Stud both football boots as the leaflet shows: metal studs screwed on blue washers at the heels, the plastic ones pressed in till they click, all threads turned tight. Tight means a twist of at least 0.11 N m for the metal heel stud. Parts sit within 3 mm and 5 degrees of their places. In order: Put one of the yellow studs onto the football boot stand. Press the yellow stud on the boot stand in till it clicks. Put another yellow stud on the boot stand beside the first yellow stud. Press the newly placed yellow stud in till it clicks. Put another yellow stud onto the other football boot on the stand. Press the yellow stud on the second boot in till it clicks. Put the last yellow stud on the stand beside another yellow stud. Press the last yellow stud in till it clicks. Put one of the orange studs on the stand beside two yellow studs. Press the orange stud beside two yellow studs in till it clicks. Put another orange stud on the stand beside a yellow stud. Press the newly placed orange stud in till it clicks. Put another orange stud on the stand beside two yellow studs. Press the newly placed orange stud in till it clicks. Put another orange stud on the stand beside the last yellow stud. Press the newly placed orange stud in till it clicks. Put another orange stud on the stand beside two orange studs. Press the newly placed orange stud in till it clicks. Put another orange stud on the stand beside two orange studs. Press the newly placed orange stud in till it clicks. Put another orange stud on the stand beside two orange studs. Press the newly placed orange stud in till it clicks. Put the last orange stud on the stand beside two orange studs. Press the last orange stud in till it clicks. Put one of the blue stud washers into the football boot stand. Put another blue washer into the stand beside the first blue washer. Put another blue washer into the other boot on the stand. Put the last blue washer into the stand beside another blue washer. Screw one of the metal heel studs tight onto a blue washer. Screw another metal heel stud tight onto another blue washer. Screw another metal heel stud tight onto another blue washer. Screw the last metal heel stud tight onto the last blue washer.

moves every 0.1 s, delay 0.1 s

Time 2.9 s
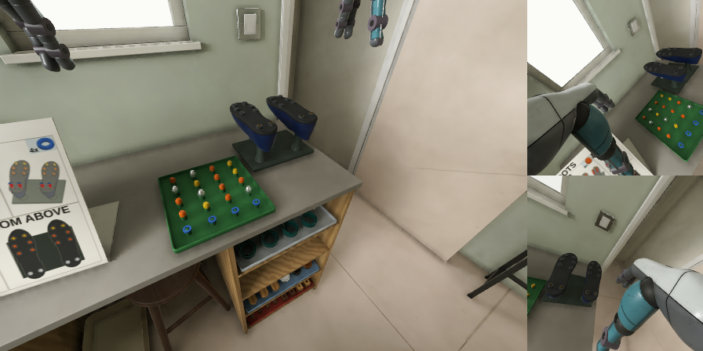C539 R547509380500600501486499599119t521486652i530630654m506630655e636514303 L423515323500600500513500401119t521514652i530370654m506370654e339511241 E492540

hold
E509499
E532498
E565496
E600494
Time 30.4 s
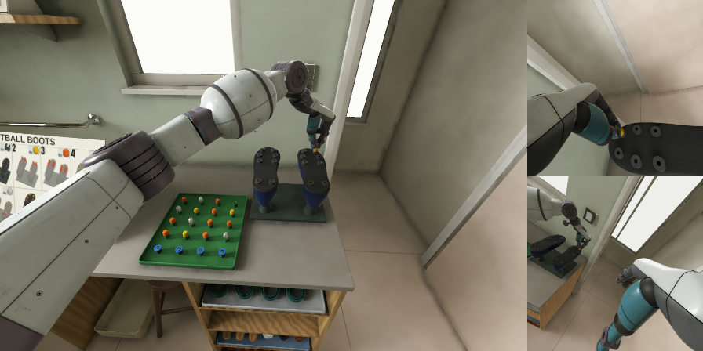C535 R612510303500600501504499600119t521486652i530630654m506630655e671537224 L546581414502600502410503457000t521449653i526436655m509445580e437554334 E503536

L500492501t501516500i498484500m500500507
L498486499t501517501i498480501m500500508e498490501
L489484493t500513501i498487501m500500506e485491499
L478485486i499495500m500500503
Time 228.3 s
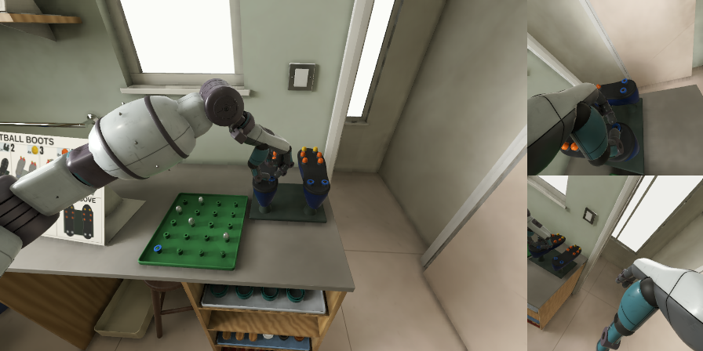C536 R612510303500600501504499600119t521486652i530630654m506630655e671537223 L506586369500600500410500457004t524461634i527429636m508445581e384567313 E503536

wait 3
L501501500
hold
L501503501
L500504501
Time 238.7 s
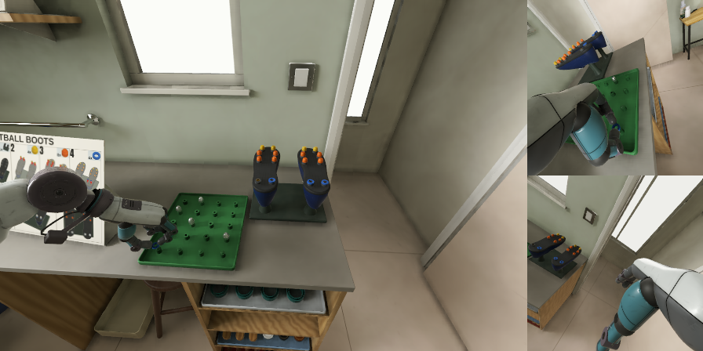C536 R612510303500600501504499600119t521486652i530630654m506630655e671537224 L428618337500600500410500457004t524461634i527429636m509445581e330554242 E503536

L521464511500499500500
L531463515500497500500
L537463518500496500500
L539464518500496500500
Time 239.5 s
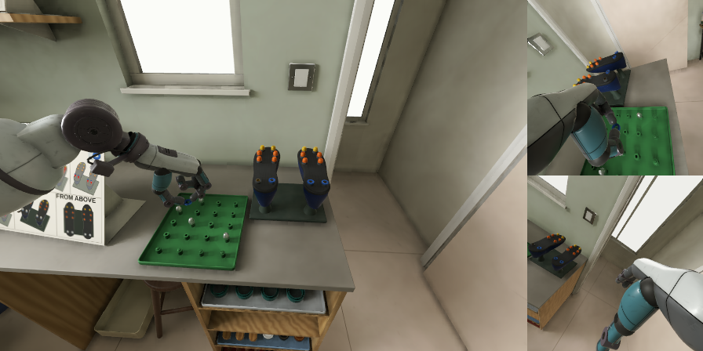C536 R612510303500600501504499600119t521486652i530630654m506630655e671537224 L454588349500600500414500449004t524461634i527429636m509445581e341560269 E503536

L541466519501495500500
L543470520501495500500
L546479522501496500500
L549488523501496500500
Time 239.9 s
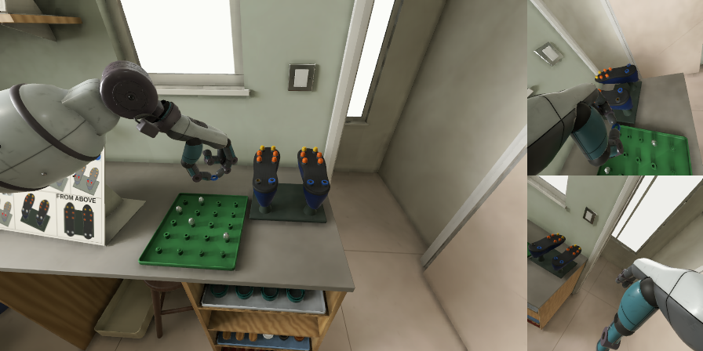C536 R612510303500600501505499600119t521486652i530630654m506630655e671537224 L469576356500600500417500444004t524461634i527429636m509445581e355560289 E503536

L549499523500496500500e540500539
L548507523500497500500e539503534
L539515518501498500500e531507524
L525522511502498500500e517511511
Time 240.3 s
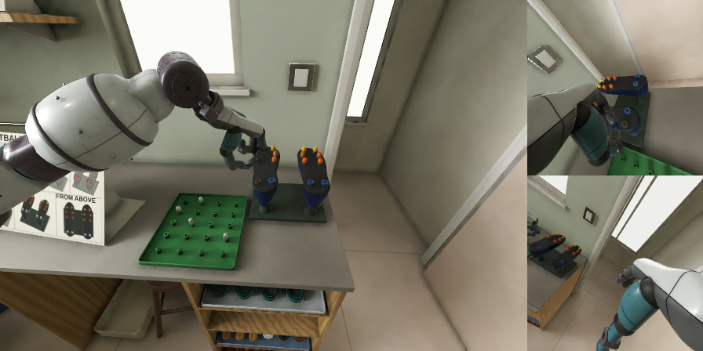C536 R612510303500600501504499600119t521486652i530630654m506630655e671537224 L489574366500600499420499440004t524461634i527429636m509445581e371560306 E503536

L511524505e505512501
L502522502501499499500e500511497
L499517500
L499513500
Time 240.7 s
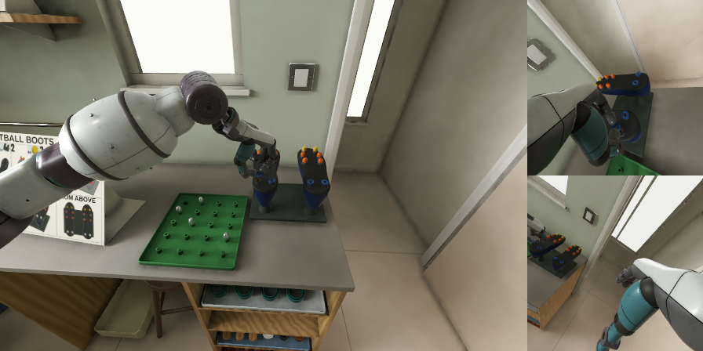C536 R612510303500600501504499600119t521486652i530630654m506630655e671537224 L496584369500600500421500438004t524461634i527429636m509445581e377564309 E503536

L500507500
hold
hold
hold
hold
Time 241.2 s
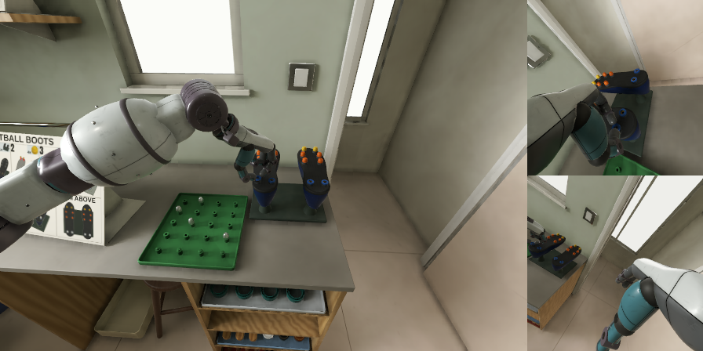C536 R612510303500600501504499600119t521486652i530630654m506630655e671537224 L496586369500600500421500438004t524461634i527429636m509445581e376566308 E503536

hold
L500501501
L500503502
L500504501
L500504500
L500503500
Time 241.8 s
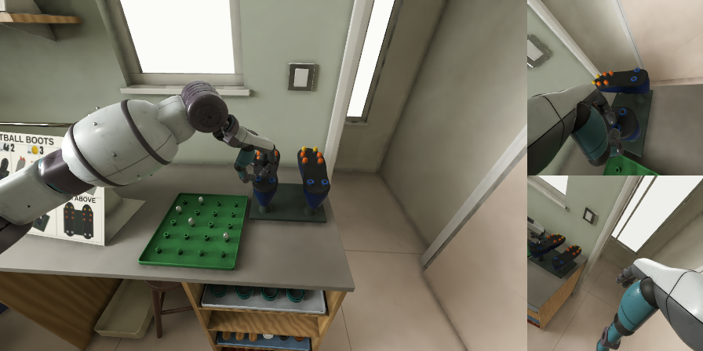C536 R612510303500600501504499600119t521486652i530630654m506630655e671537224 L496587370500600500421500438004t524461634i527429636m509445581e376567308 E503536

hold
hold
hold
hold
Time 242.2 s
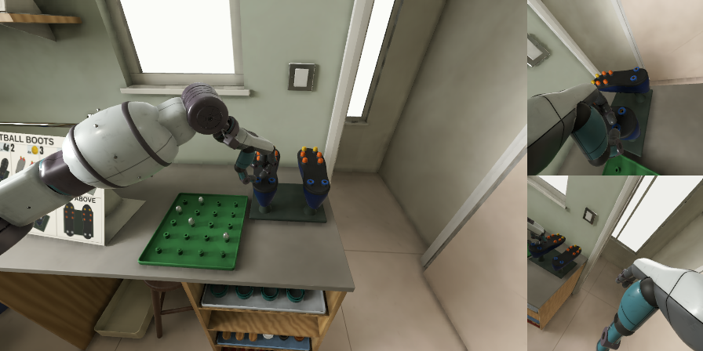C536 R612510303500600501504499600119t521486652i530630654m506630655e671537224 L496588370500600500421500438004t524461634i527429636m509445581e376567308 E503536

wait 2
Lt500498499i500503498
Lt500501500i500501500
Li500499500
Lt500501500
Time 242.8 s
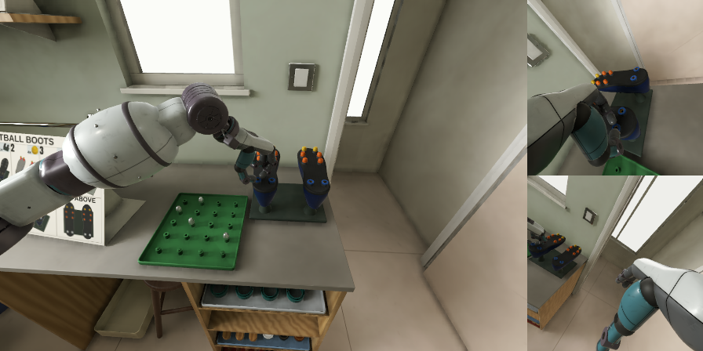C536 R612510303500600501504499600119t521486652i530630654m506630655e671537224 L496588370500600500421500438004t524461634i527429636m509445581e376567308 E503536

Lt500501500i500498500
Lt500503500i499494500m500501504
Lt500506500i499491499m500500507
Lt500509501i499489499m500500508
Lt500508500i499491500m500500507
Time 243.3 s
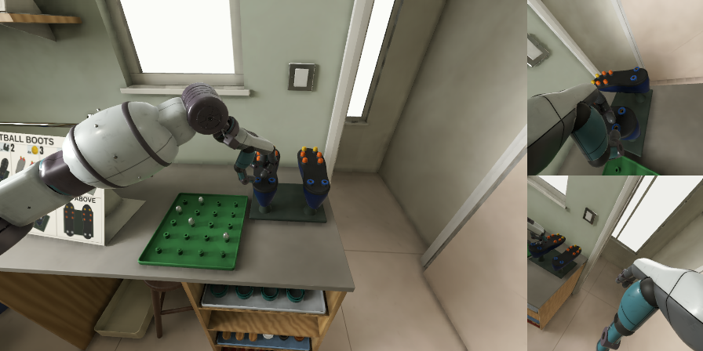C536 R612510303500600501504499600119t521486652i530630654m506630655e671537224 L496588370500600500421500438008t524463634i526425636m509446584e376567308 E503536

Lt500504500i499495500
Lt500500499
Lt500498500m500500501
hold
Lt500499500
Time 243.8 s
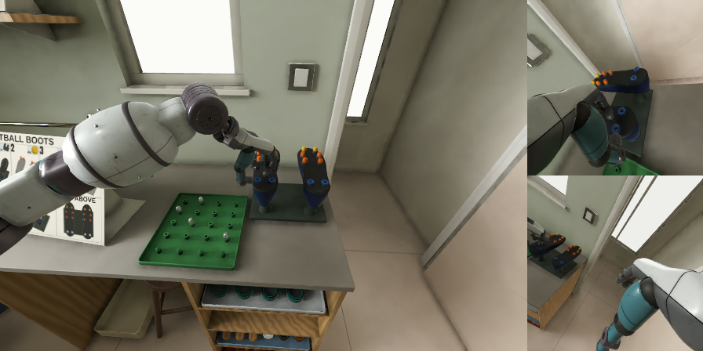C536 R612510303500600501504499600119t521486652i530630654m506630655e671537224 L496588370500600500421500438020t524471633i525414635m509446592e376567308 E503536

L500499500
L500497500
L500496500
hold
hold
